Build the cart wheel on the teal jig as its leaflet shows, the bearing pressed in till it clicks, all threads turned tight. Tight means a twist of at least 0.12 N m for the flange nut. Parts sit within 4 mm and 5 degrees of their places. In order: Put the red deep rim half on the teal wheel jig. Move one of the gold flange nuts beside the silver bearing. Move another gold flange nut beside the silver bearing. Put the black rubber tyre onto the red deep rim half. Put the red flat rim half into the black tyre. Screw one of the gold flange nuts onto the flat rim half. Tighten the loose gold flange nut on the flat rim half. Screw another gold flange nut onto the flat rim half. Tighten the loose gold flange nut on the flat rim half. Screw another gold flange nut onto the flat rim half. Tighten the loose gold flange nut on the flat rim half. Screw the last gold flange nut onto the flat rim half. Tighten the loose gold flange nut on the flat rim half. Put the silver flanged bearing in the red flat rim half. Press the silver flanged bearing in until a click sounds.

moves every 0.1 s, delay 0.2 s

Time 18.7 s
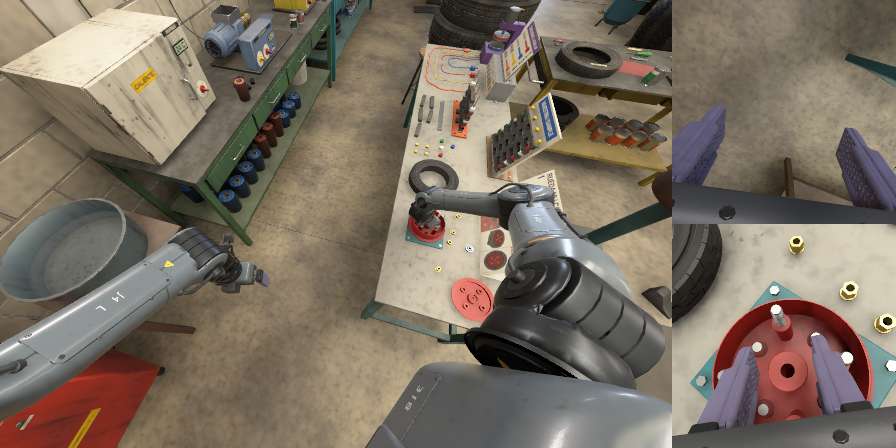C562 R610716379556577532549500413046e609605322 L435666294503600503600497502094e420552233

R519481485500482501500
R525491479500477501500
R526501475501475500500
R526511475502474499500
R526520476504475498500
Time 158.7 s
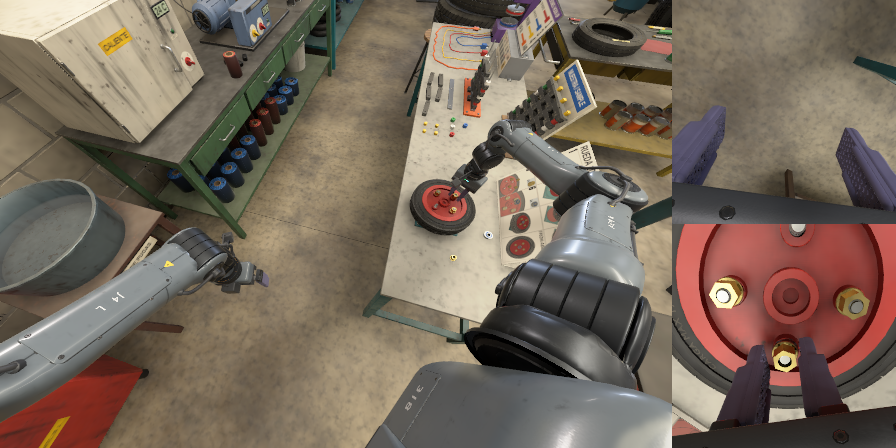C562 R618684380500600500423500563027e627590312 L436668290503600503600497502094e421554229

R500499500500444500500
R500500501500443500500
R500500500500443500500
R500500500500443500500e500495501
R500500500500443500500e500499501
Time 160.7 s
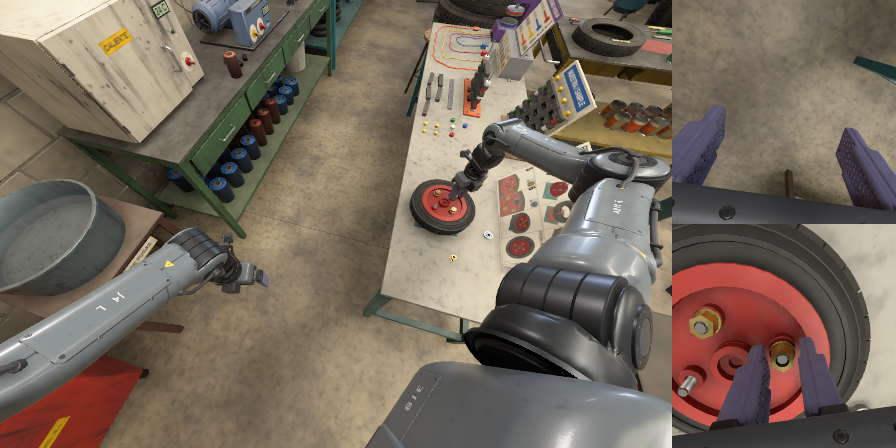C562 R618684380500600500587500550027e627583315 L437668291503600503600497502094e421554229

R500500500500456500500
R500500499500479500500
hold
hold
hold
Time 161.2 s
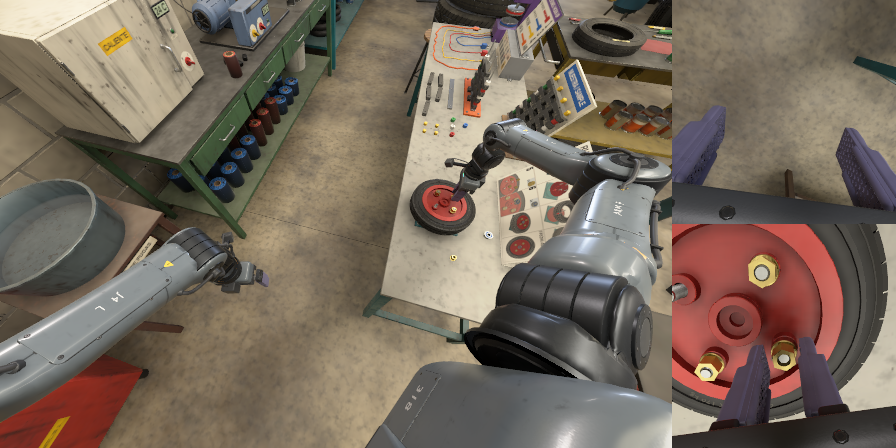C562 R619684380500600500531500595027e627582314 L437668290503600503600497502094e421554229

R500500500500500500473
hold
hold
hold
hold
hold
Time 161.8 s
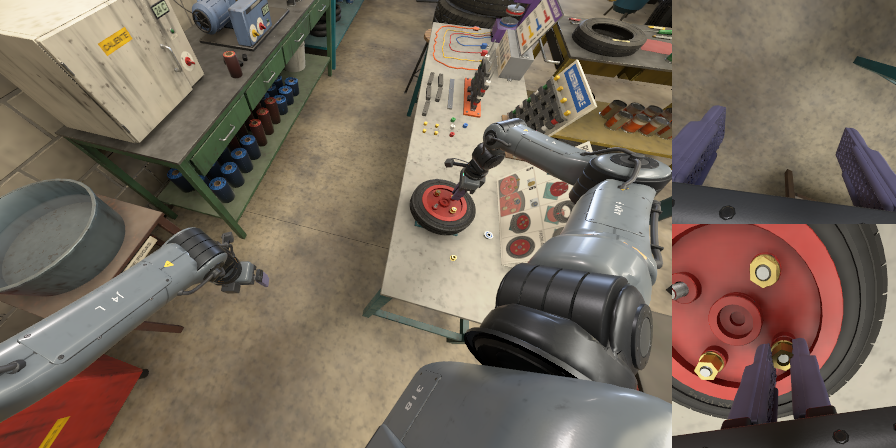C562 R618684380500600500531500595016e627582315 L437668290503600503600497502094e421554229

R500500500500513500500
R500500500500536500500
R500500500500552500500
R500500500500557500500
R500500501500557500500
R500500501500557500500e499508497
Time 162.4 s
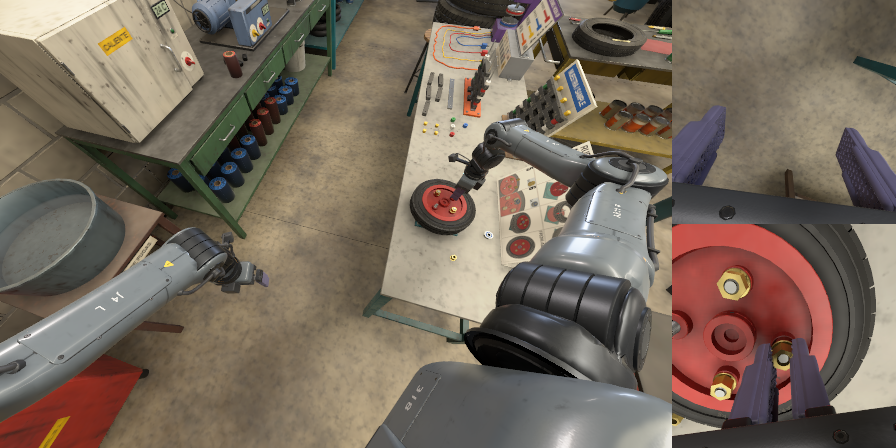C562 R618684380501600500578500562016e627586314 L436668290503600503600497502094e421554229

R501500501500557500500e499503499
R501500501500557500500e500502498
R501500501500557500500e500501500
R502500501500557500500e500501500
R502500501500557500500e500501500
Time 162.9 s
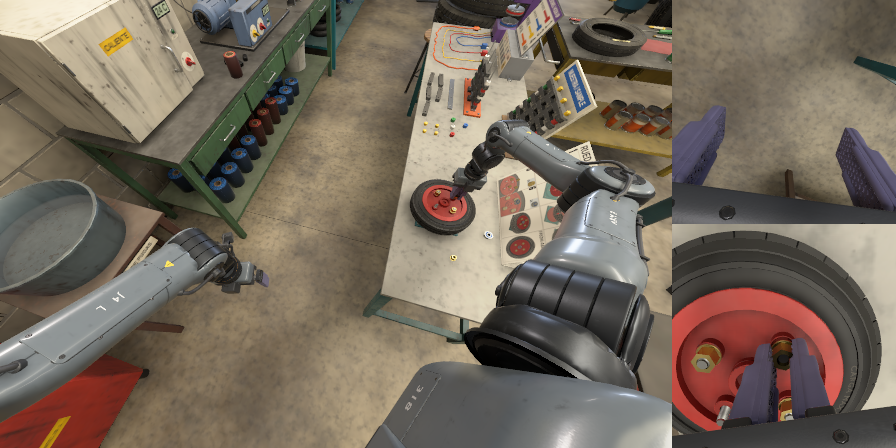C562 R618684380500600499591500459016e627589313 L436668290503600503600497502094e422554229

R502500501500557499500e500499500
R502500501500557499500e500498500
R503500500500557500500e501500499
R503500500500558500500e501501499
R503500500499557499500e499501500
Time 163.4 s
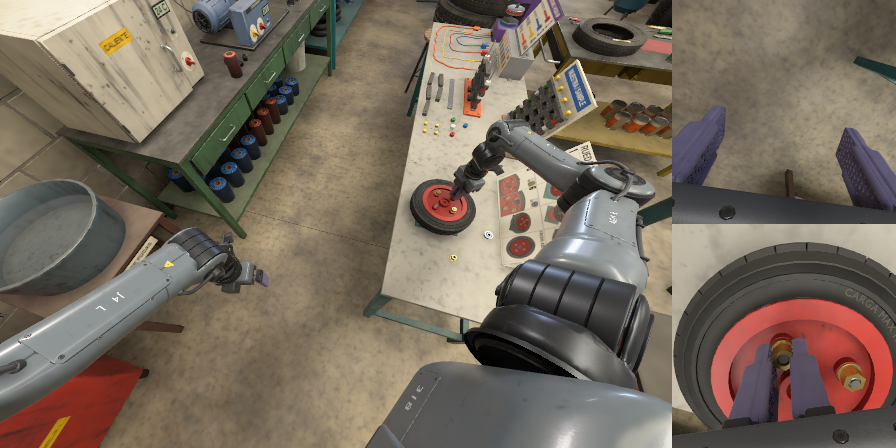C562 R618684380499600500506500400016e627589313 L436668290503600503600497502094e421554229

R503500499499557499500e499501500
R502500499499557500500e500499500
R502500499499557500500e500498500
R502500498499557500500e500500501
R502500498499557500500e500500501
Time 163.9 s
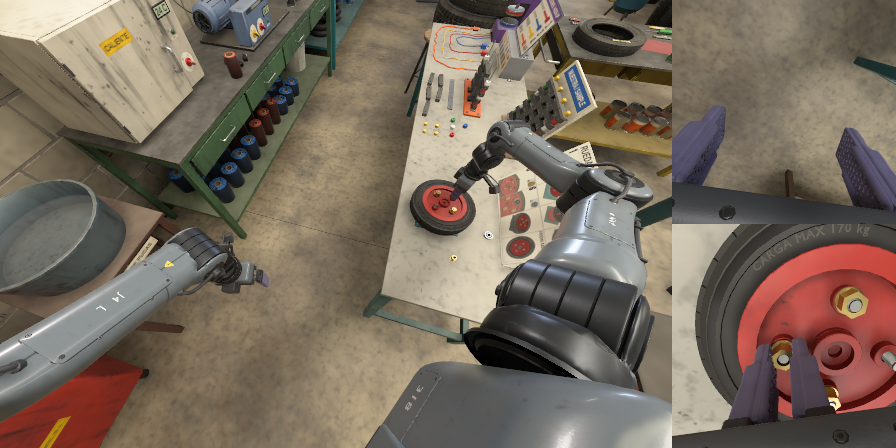C562 R618684380499600500414500449016e627590312 L436668290503600503600497502094e422554229

R502500498499557500500e500500500
R501500498499557500500e500501500
R501500498499557500500
R501500498499544500500
R500500498499521500500
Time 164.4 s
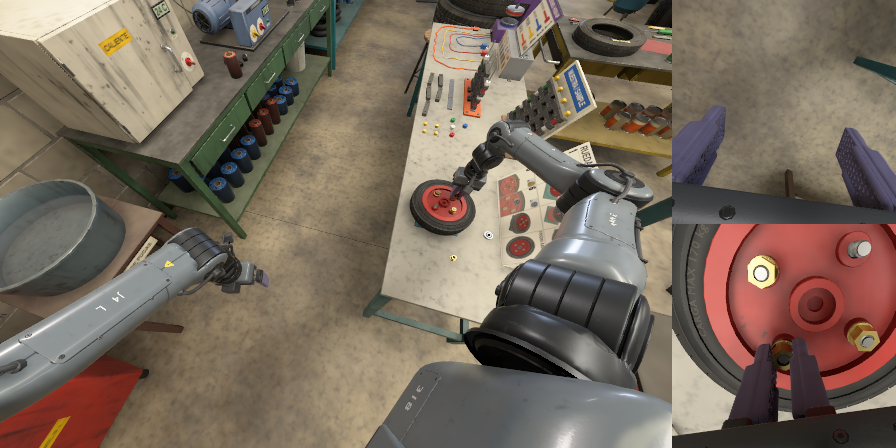C562 R618684380500600501415500553016e627591312 L437668290503600503600497502094e421554229

hold
hold
R500500499500499500511
hold
hold
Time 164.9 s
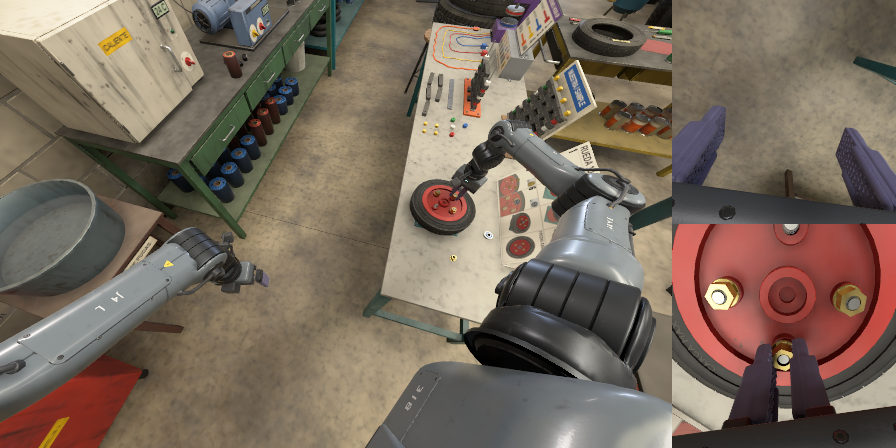C562 R618684380500600500434500575016e627593311 L436668290503600503600497502094e421554229

hold
R500500499500496500500
R500500500500476500500
R500500500500454500500
R500500501500445500500e501482505
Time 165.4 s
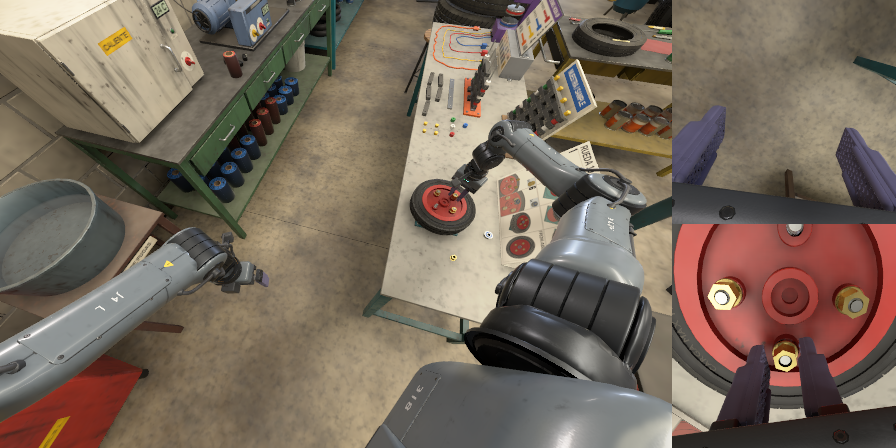C562 R618684380500600501428500570027e627592311 L437668290503600503600497502094e421554229

R500500500499443500500
R500500500500443500500
R500500500500443500500
R500500499500443500500
R500499500500443500500
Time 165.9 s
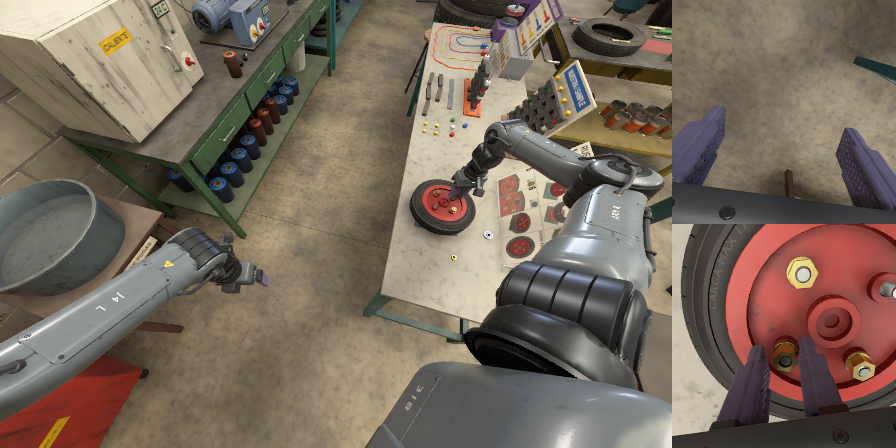C562 R618684380500600500404500473027e627584314 L436668290503600503600497502094e421554229

R500500500500443500500e500500499
R500500501500443500500
R500500500500443500500e500500499
R500500500500443500500e500502499
R500500500500443500500
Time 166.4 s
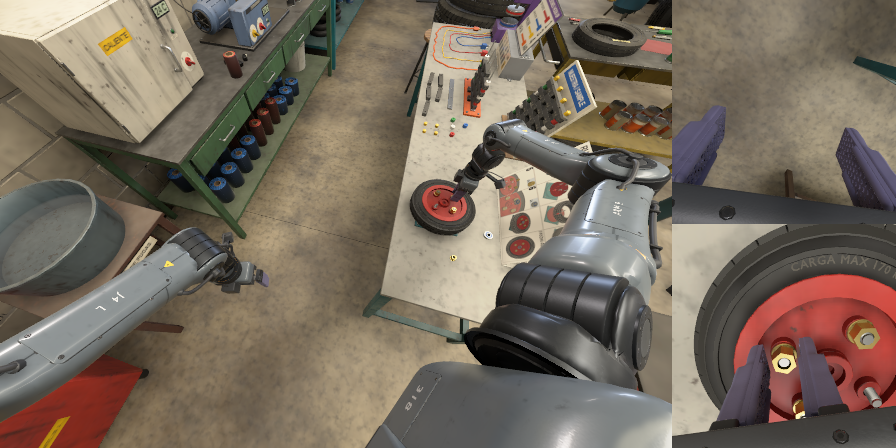C562 R618684380500600500480500402027e627582315 L436668290503600503600497502094e421554229

R500500500500443500500e500500499
R500500500500443500500
R500500500500444500500e500501499
R500500500500443500500
R500500500500443500500e500502500
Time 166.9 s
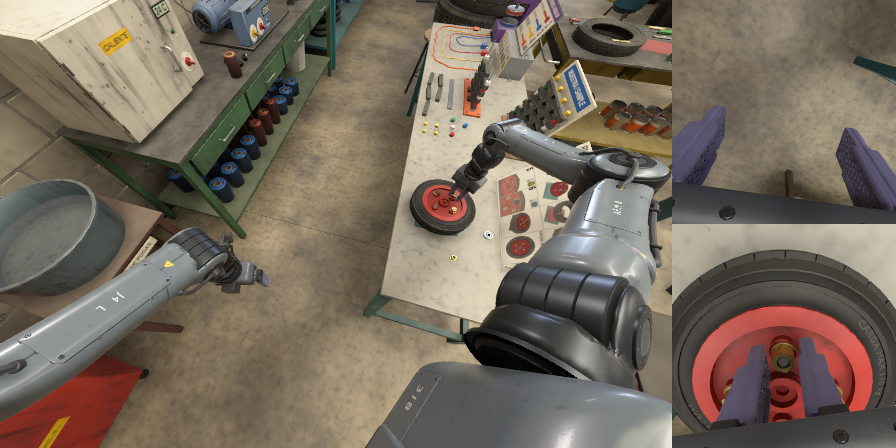C562 R618684380500600499578499437027e627582315 L437668290503600503600497502094e421554229

R501500500500443500500
R500500500500443501500e501502497
R500500500500443501500
R500501500500443500500e500501499
R500500500501443500500
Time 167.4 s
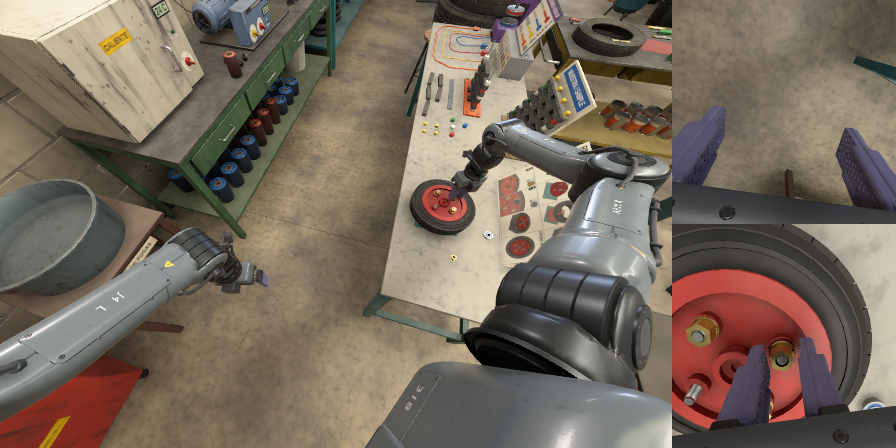C562 R618684380500600500592500540027e627582315 L437668290503600503600497502094e421554229

R500500500500448500500e500501500
R500500500500467500500
hold
hold
R500500500500500500500
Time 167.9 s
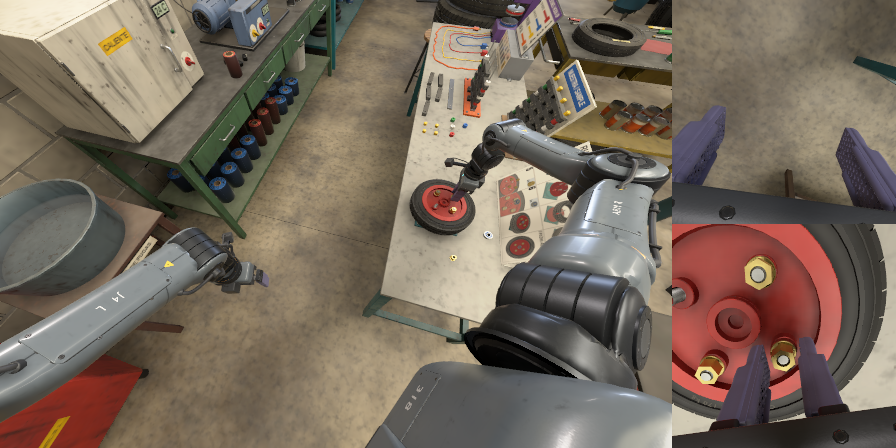C562 R618684380500600500532500595027e627582315 L436668290503600503600497502094e421554229

hold
R500500500500500500473
hold
hold
hold
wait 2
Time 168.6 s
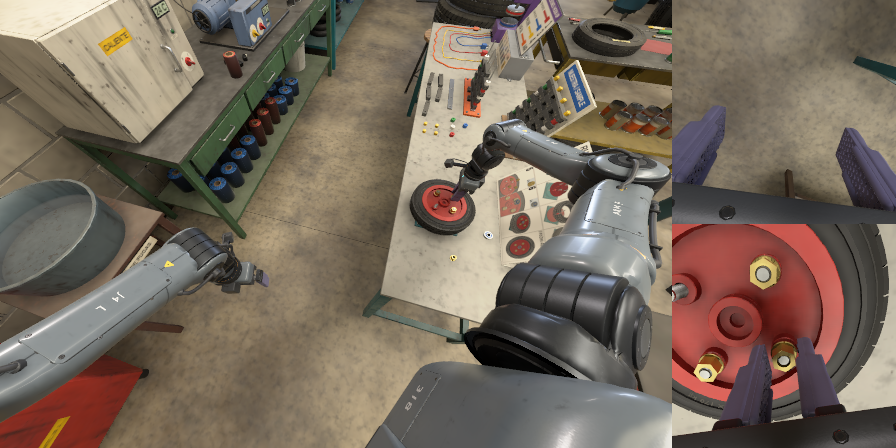C562 R618684380500600500531500595017e627582315 L437668290503600503600497502094e421554229

R500500500500504500500
R500500500500524500500
R501500500500546500500
R501500500500556500500
R501500500500557500500
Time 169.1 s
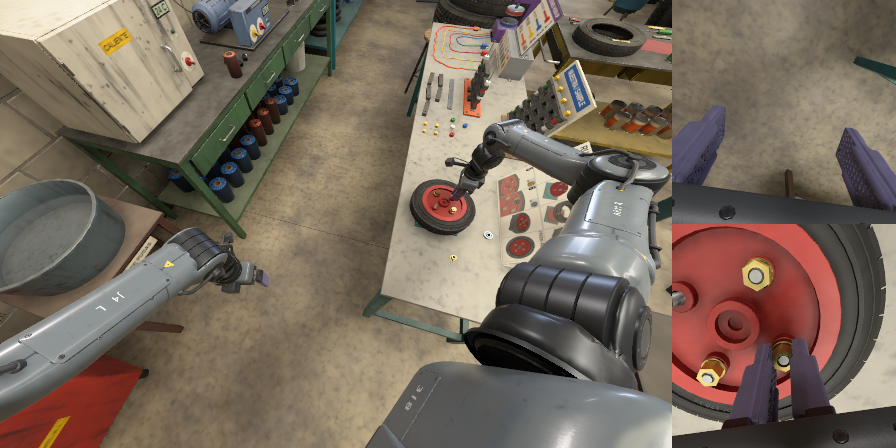C562 R618684380500600500554500584016e627585314 L436668290503600503600497502094e421554229

R501500500500557500500
R501500500500557500500e500506498
R501500501500557500500e499500502
R501500501500557500500e499500501
R501500501500557500500e499502501
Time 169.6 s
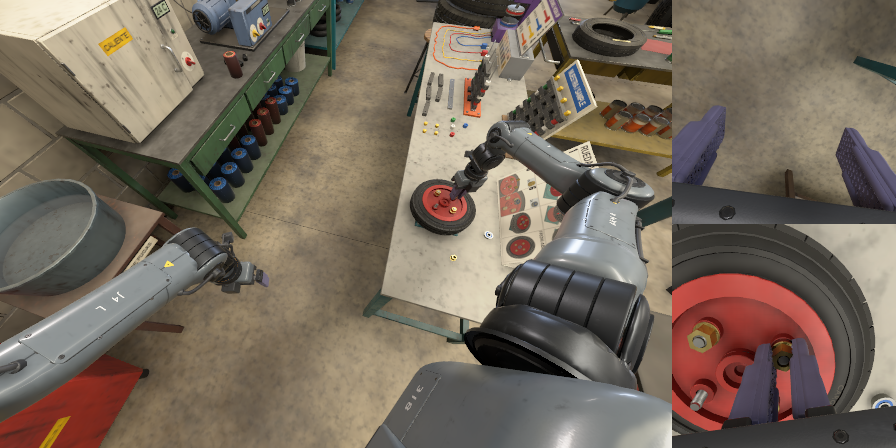C562 R618684380500600500600500490016e627589312 L436668290503600503600497502094e421554229

R502500500500557500500e500500502
R502500500500557500500e500499502
R502500500500557500500e500500501
R502500500500557500500e500498501
R502500500500557500500e500497502
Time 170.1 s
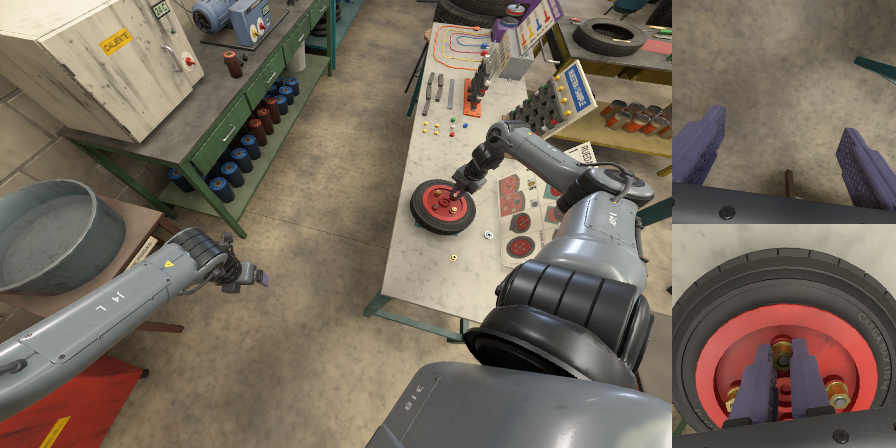C562 R618684380500600500538500407016e627590312 L436668290503600503600497502094e422554229

R502500500499557500500e499499501
R502500499499557500500e499501502
R502500499500557499500e500501500
R502500499500557499500e500501500
R502500499499557500500e499500501
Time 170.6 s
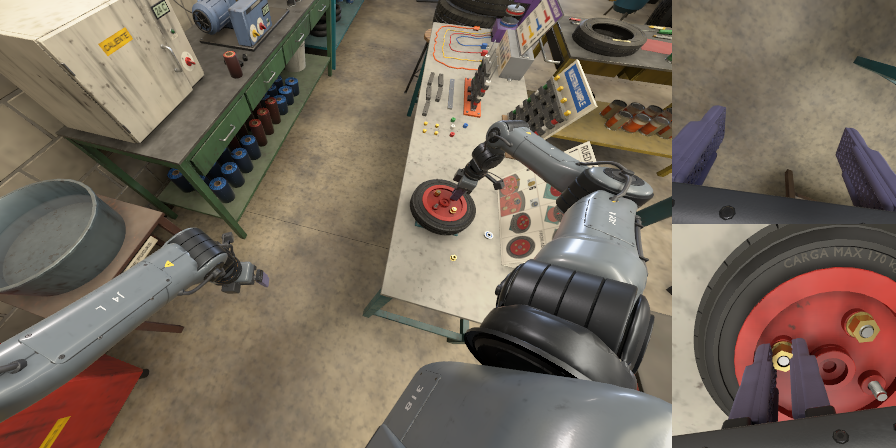C562 R618684380500600500435500424016e627589313 L436668290503600503600497502094e421554229

R502500499499557500500e499499502
R502500499500556500500e501499500
R501500499500557500500e501499500
R501500499499557500500
R501500499499553500500
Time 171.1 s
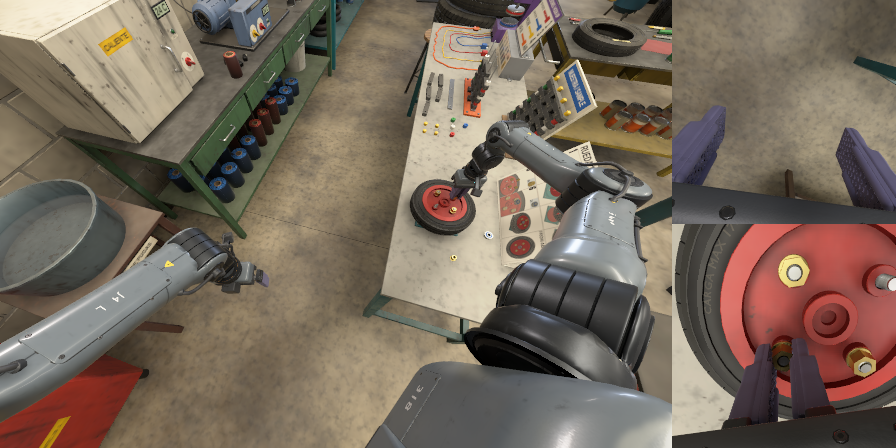C562 R618684380500600500402500522016e627589313 L436668290503600503600497502094e421554229

R501500499500533500500
R501500499500511500500
hold
hold
R501500499500500500511
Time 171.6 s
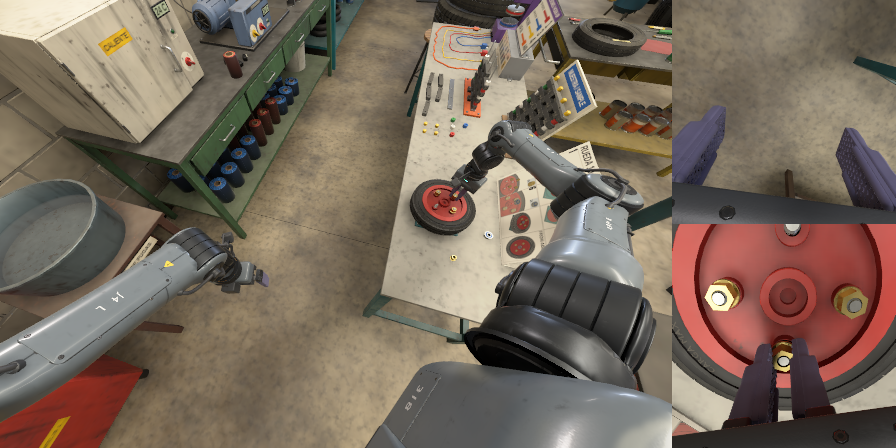C562 R618684380500600500434500575016e627593312 L436668290503600503600497502094e421554229

hold
hold
hold
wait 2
R499499501500487500500e500493504
R500499500500465500500e502479507
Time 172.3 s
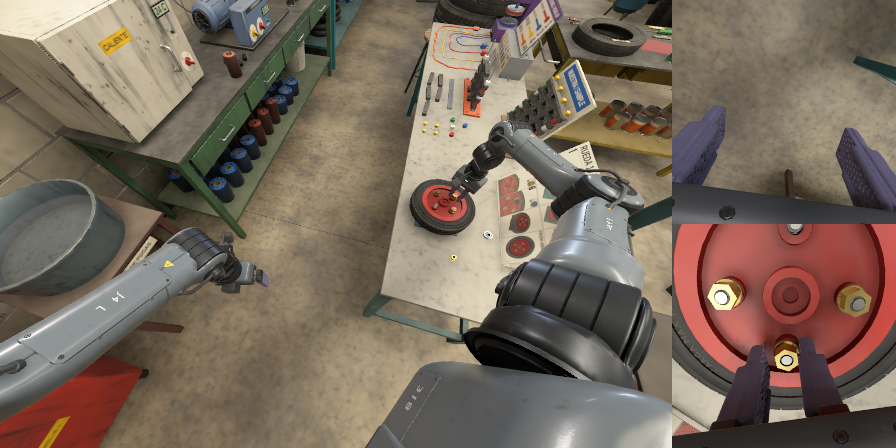C562 R619684380500600500434500575027e627593311 L437668290503600503600497502094e421554229

R500499500500450500500
R500500500500445500500
R499500500500444500500
R499500500500443500500
R500500500500443500500
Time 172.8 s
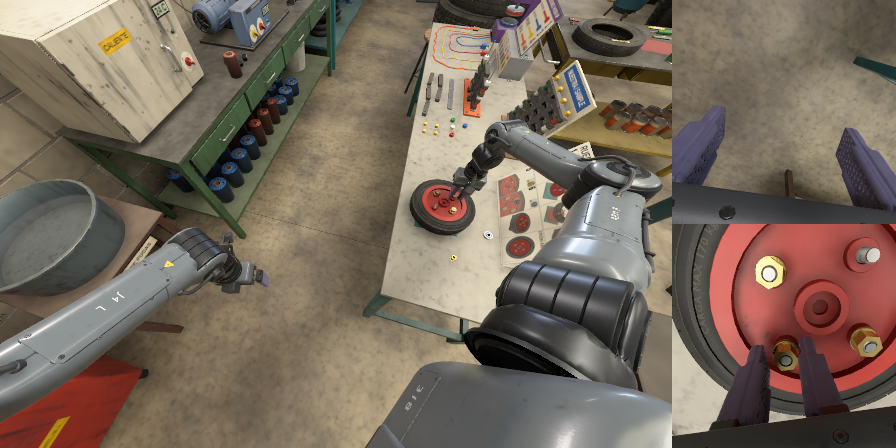C562 R619684380500600500400500507027e627584314 L436668290503600503600497502094e421554229

R501500500500443500500e500498500
R500500500500443500500
R500500500500443500500e500501500
R500499501500443500500
R500500500500444500500e500501499
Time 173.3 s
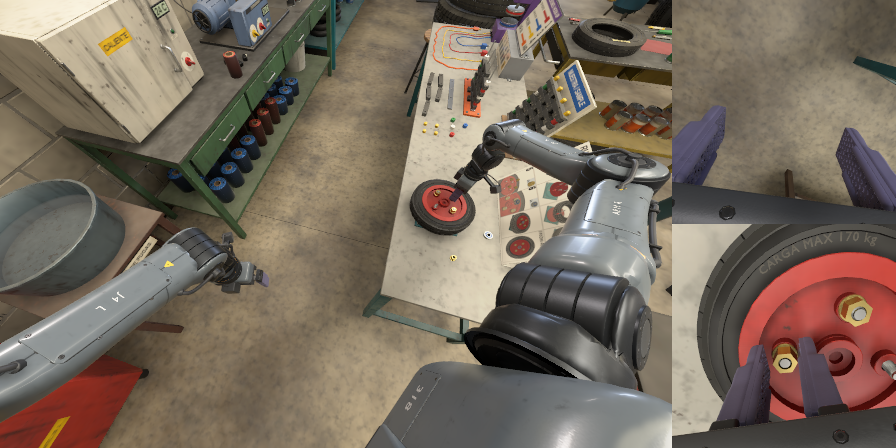C562 R618684380500600500448500415027e627582315 L437668290503600503600497502094e421554229

R500500500500443500500e500503499
R500500499500443500500
R500500500500443500500e500500500
R500500501500443500500e500503499
R500500500500443500500
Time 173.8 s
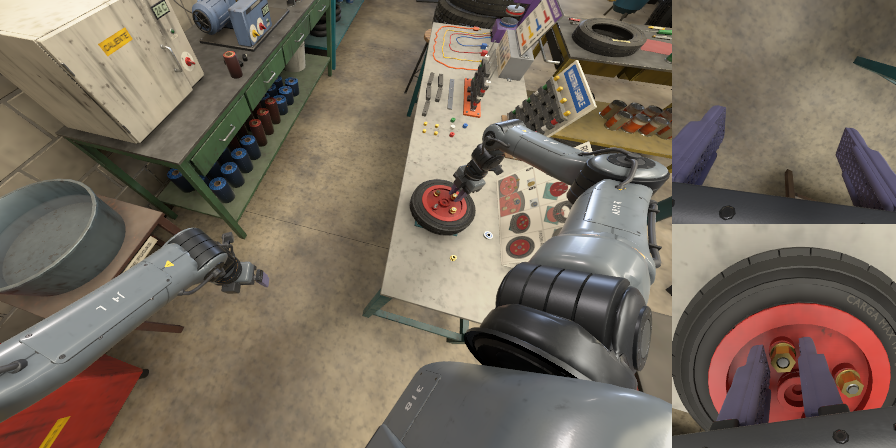C562 R618684380500600500552500414027e627582315 L437668290503600503600497502094e421554229

R500500499500443500500e501500498
R500500500500443500500
R500500500500443501500e500500500
R500499501500443501500e500503500
R500500500500444500500
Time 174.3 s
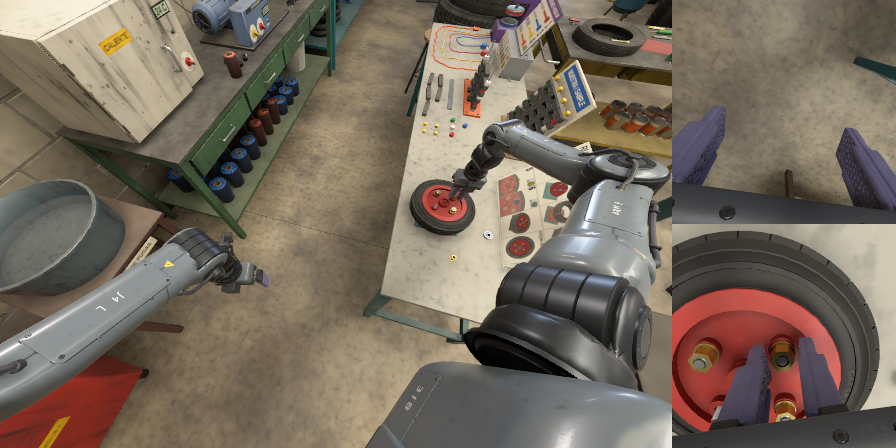C562 R618684380500600500600500506027e627582315 L436668290503600503600497502094e421554229

R500500500500443500500e500500499
R500500500500443500500
R500500499500454500500
R500500500500477500500
hold
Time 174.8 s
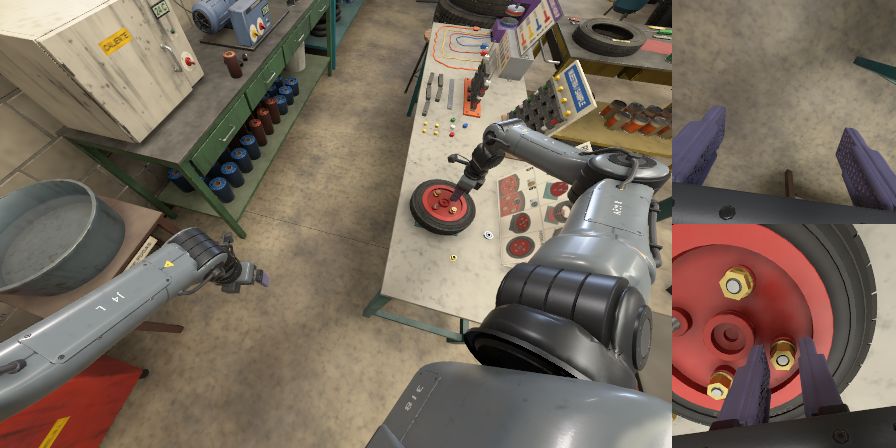C562 R618684380500600500543500590027e627581315 L437668290503600503600497502094e421554229

hold
R500500500500500500500
hold
R500500500500500500473
hold
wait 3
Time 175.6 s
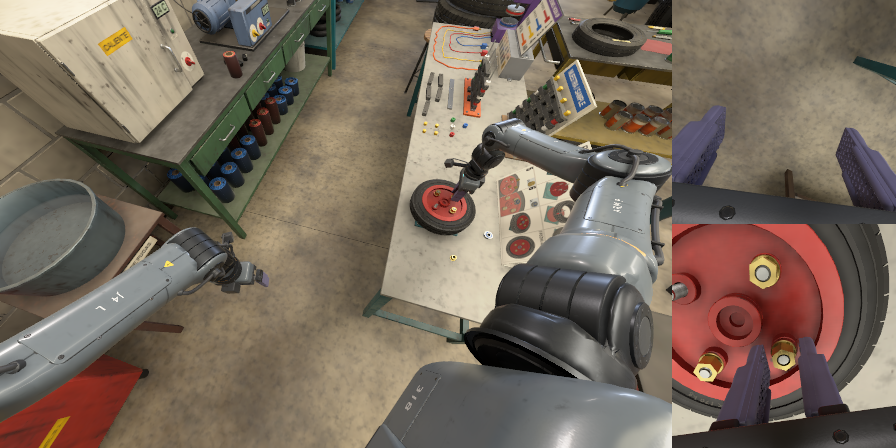C562 R618684380500600500532500595027e627581315 L437668290503600503600497502094e421554229

hold
R500500500500511500500e501506497
R500500500500534500500
R500500500500551500500
R500500500500556500500
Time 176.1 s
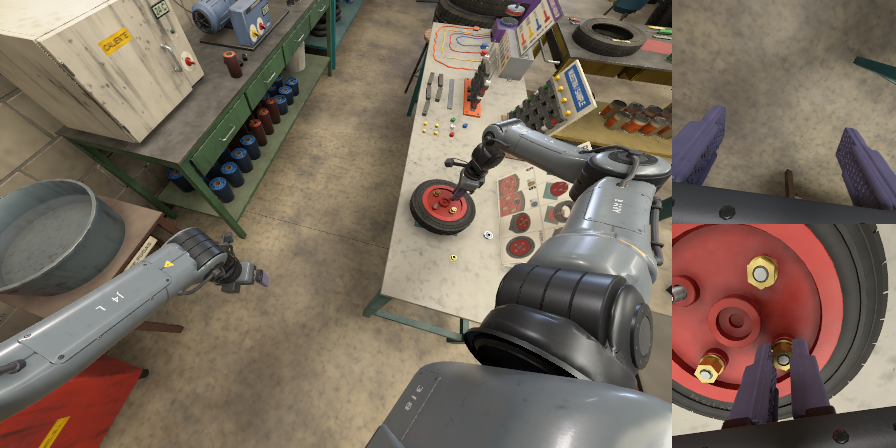C562 R618684380500600500545500589016e627583315 L437668290503600503600497502094e421554229

R500500501500556500500
R501500501500557500500
R501500501500557500500e500506496
R501500501500557500500e500500499
R501500501500557500500e500499500
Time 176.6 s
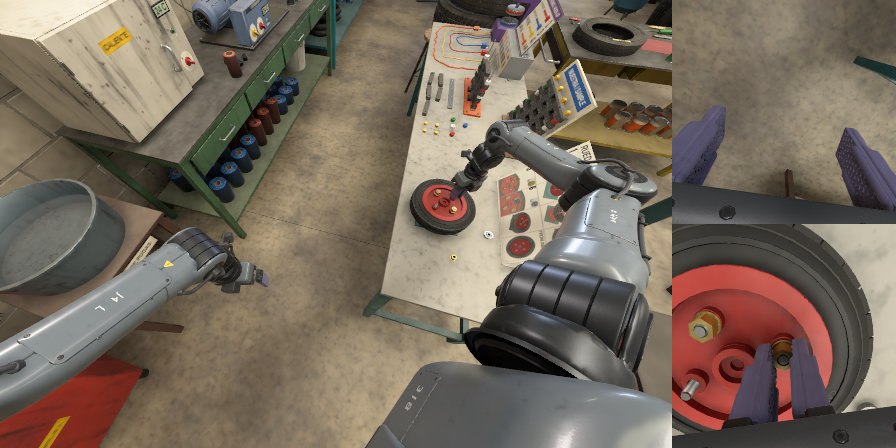C562 R618684380500600500600500504016e627589313 L436668290503600503600497502094e421554229

R501500501500557500500e500501499
R502500501500557500500e500501500
R502500501500557500500e500501500
R502500501500557499500e500500499
R502500500500557499500e500499501
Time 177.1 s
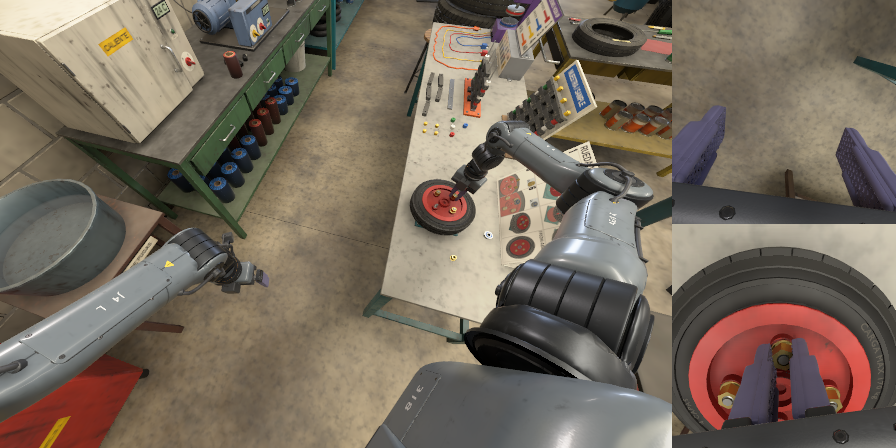C562 R618684380499600500550500413016e627590312 L436668290503600503600497502094e421554229

R503500500500557500500e501499499
R503500500500558500500e500500501
R503500499499557500500e500498500
R502500499499557500500e500498500
R502500499499557499500e499501500
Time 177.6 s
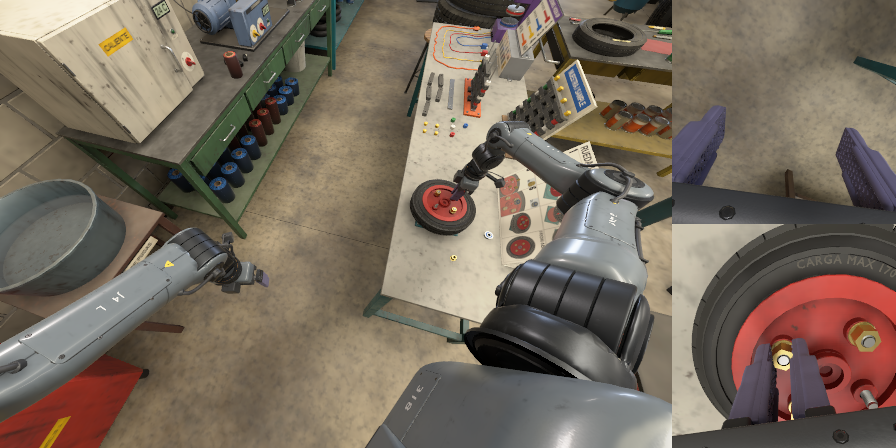C562 R618684380499600501446500416016e627590312 L436668290503600503600497502094e422554229

R502500499499557500500e499500501
R502500498499557500500e500498500
R502500498499557500500e500500500
R501500498499557500500e500498500
R501500498499557500500
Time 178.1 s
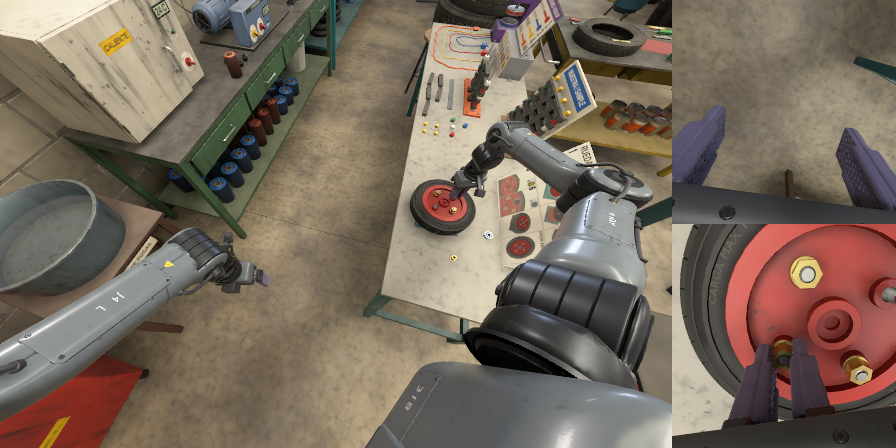C562 R618685380500600501400500509016e627590312 L436668291503600503600497502094e421554229

R501500498499546500500
R501500499499523500500
hold
hold
R500500499500500500500
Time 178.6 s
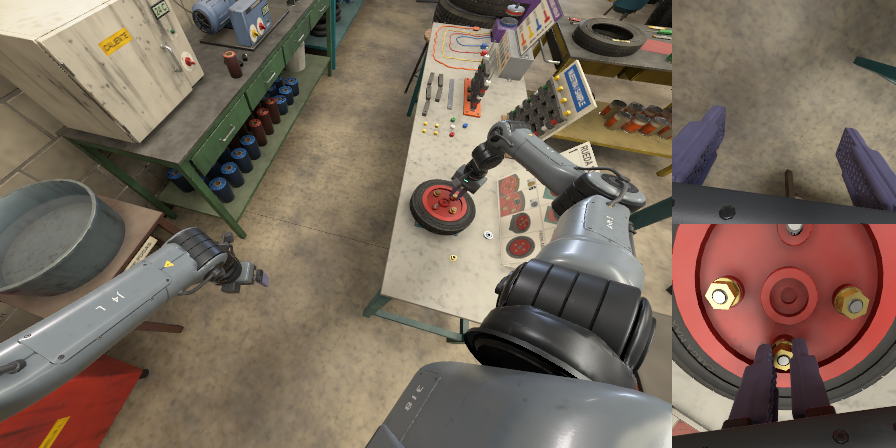C562 R618684380500600500434500575016e626592312 L436668290503600503600497502094e421554229

hold
hold
R500500499500500500511
hold
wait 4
R500499500500489500500
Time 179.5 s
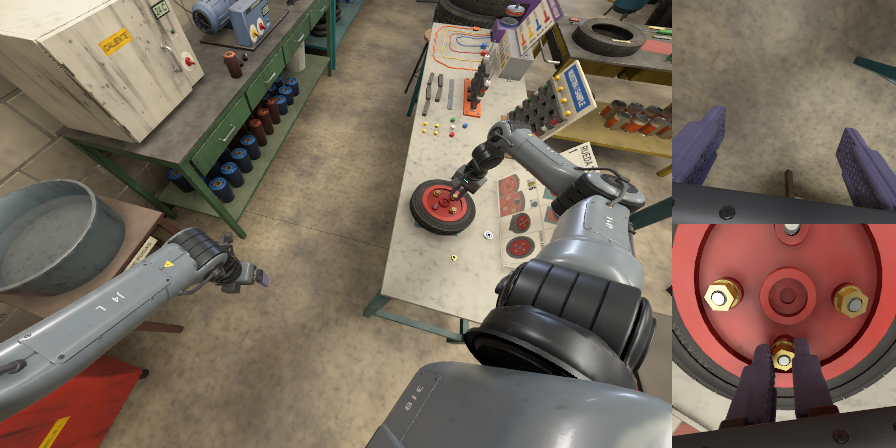C562 R618684380500600500434500575027e627592312 L437668290503600503600497502094e421554229

R500499500500466500500
R500500500500449500500
R500500500500444500500e501483505
R500500501500443500500
R500500500500443500500
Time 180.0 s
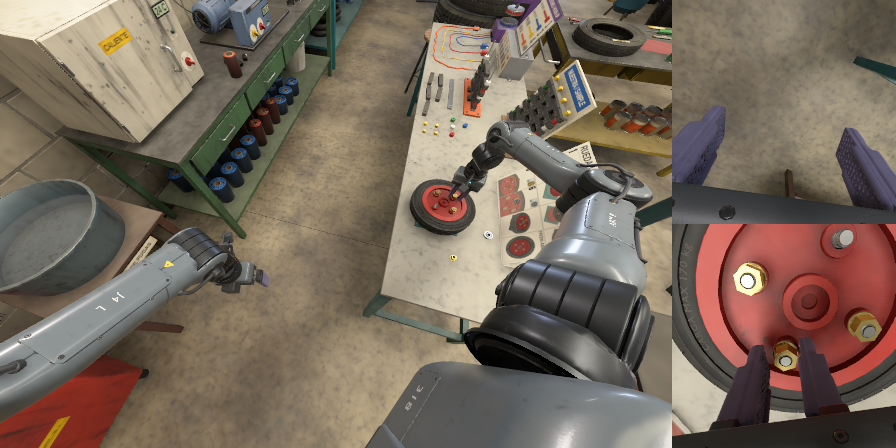C562 R618684380500600500404500529027e627587313 L437668290503600503600497502094e421554229

R500500500500443500500
R500500500500443500500
R500499500500443500500e500498501
R500499500500443500500
R500500500500443500500e500503500
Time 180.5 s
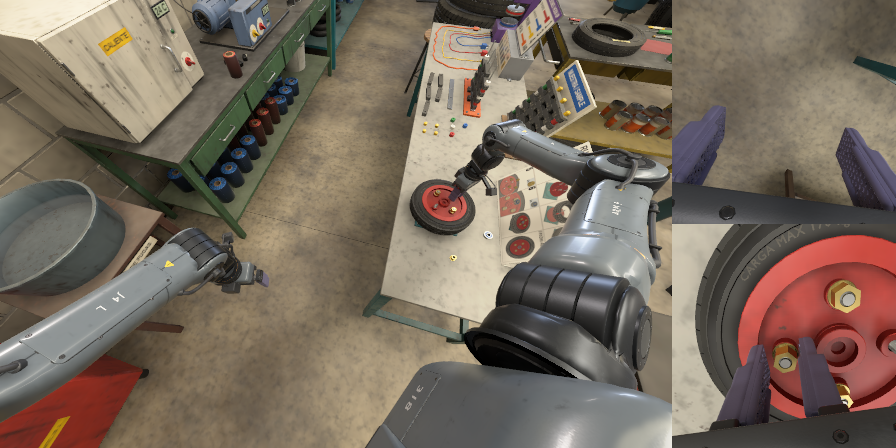C562 R618684380500600500431500428027e627582315 L437668290503600503600497502094e421554229

R500500500500443500500
R500500500500443500500e500501500
R500500500500443500500e500502499
R500500500500443500500
R500500500500443500500e500500499
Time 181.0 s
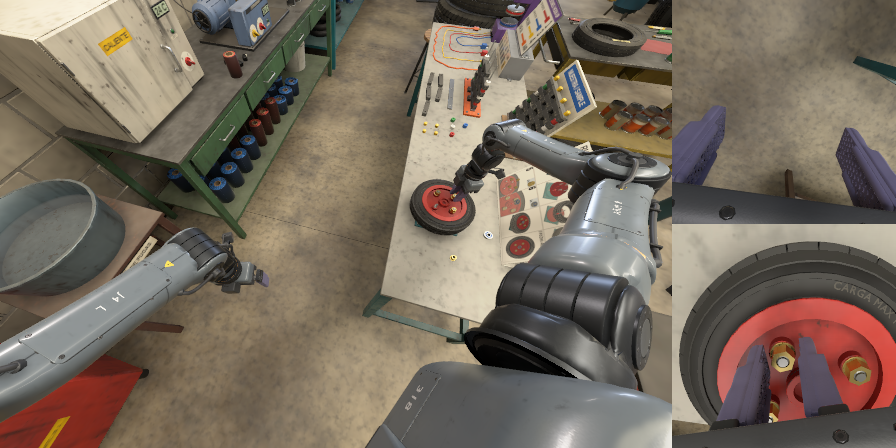C562 R618684380500600500532500405027e627583315 L437668290503600503600497502094e421554229

R500500501500443500500
R500500500500444500500e500500500
R500499500501443500500e503504496
R500500499500443500500
R501501499500443500500e500499500
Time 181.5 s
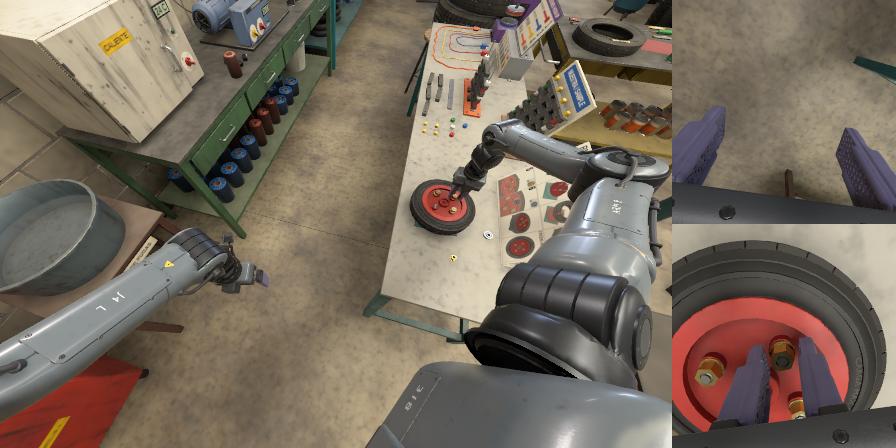C562 R618684380500600500599500484027e627583315 L436668290503600503600497502094e421554229

R499499501500443500500e500504499
R500500500500443500500
R500500500500443500500e500500500
R500500500500454500500
R500500500500477500500
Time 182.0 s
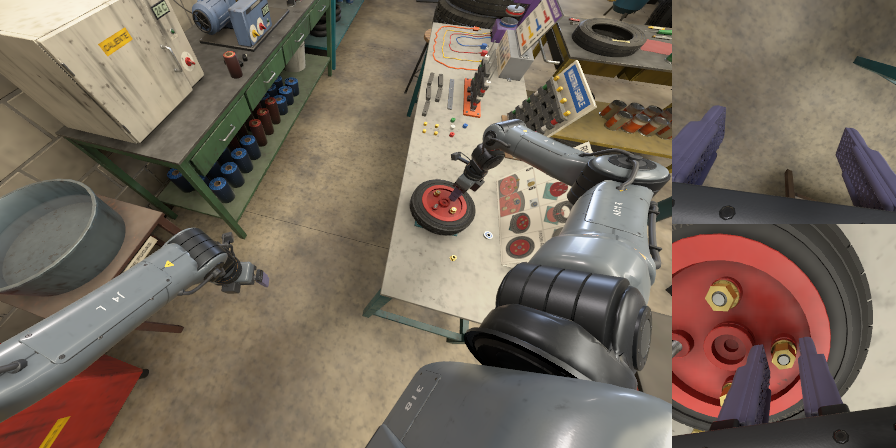C562 R619684380500600500559500580027e627583315 L436668290503600503600497502094e421554229

hold
hold
R500500500500500500500
hold
hold
R500500500500500500473
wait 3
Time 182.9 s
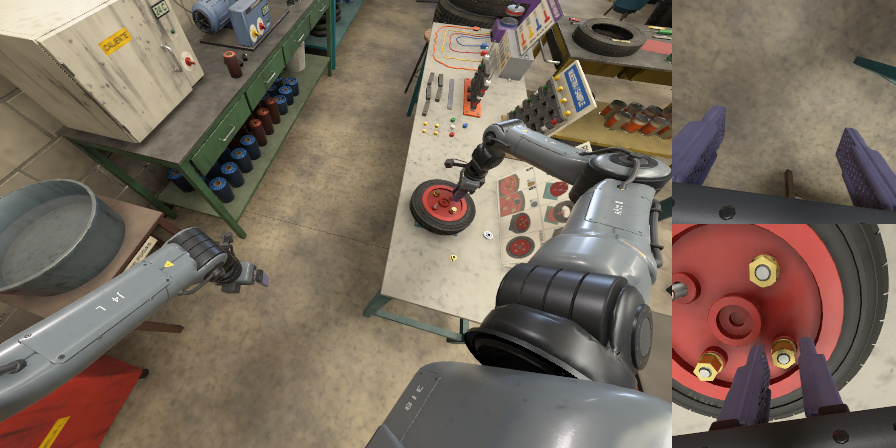C562 R619684380500600500532500595027e627582315 L437668290503600503600497502094e421554229

hold
hold
R500500500500511500500
R500500500500534500500
R500500500500552501500
